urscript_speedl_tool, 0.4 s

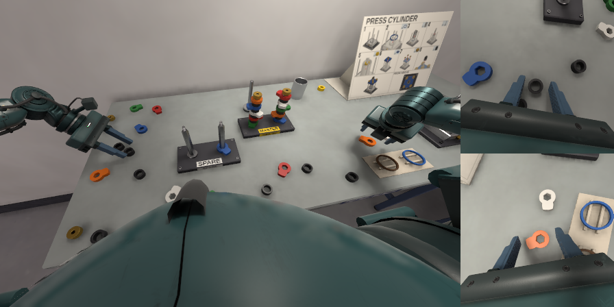R 495 378 362, 44 82 37, 64 0 -77, 67. L -343 390 314, 57 82 2, 3 1 -100, 46. Base. Head -11 53. Camera 422, 0 80 60, 100 0 0

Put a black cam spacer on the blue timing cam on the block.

speedl(in_tool([0.000, 0.000, 0.000, 0.00, 0.00, 0.00]), a=5) # right
rq_move(100) # right
speedl(in_tool([-0.015, -0.001, 0.025, -0.01, -0.01, 0.00]), a=5) # left
rq_move(241) # left
set_base([0.000, 0.000, 0.000])
set_head([0.00, 0.00])
